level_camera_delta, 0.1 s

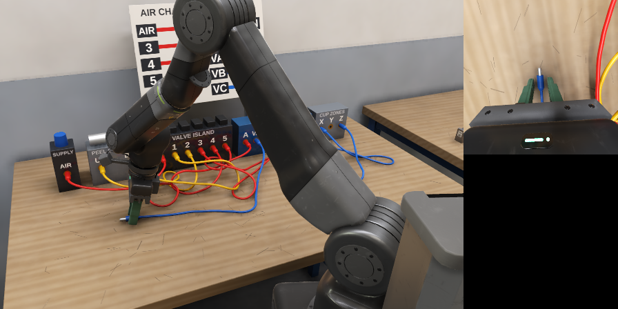R -236 627 831, -25 97 -6, -24 0 97, 27. Base. Camera 642, 1 48 88, 100 -2 0

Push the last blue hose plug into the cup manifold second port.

R500500500500500500473 B500500500
